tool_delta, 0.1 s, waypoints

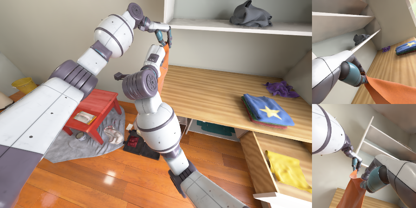R 7 231 501, 16 61 78, 33 -77 54, 0, tips 21 49 153, 31 62 155, 6 60 154. L 76 228 747, 39 91 14, -86 42 -31, 0, tips 24 -50 154, 24 -69 156, 6 -55 152. Base. Head 0 46. Camera 1352, 0 72 69, 100 0 0

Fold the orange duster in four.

R497492506499500500500t504530487i497479491m501491495 L501503510501500500500t500467486i505525490m501505497 B501500500 E504500
